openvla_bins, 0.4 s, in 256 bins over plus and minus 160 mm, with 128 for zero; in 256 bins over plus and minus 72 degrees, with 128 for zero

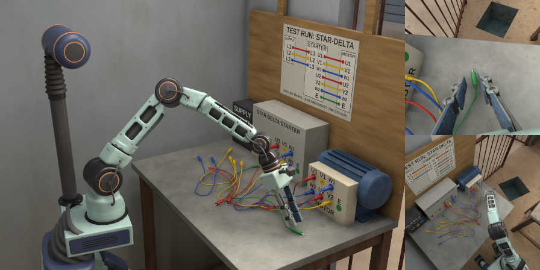R 309 281 1648, 41 91 6, -60 32 -73, 29. Base. Camera 949, -1 -92 -38

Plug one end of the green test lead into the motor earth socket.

128 146 135 128 132 129 54 128 128 128
